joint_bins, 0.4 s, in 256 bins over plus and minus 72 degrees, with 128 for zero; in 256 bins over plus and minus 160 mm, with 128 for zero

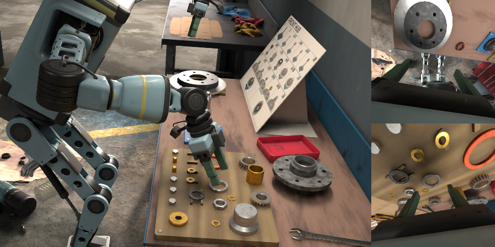R joints 97 89 -79 110 -114 60 48, 487 -534 47, 44 -15 -89, 33 94 1, 70. L joints 137 57 -93 111 -57 92 -123, 420 227 209, -23 -27 -94, 5 -96 27, 110. Torso joints 381. Base. Camera 346 -1474 654, 4 89 -45, 100 -1 7

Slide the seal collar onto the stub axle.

126 126 127 127 125 126 129 151 128 128 128 128 128 128 128 255 128 128 128 128
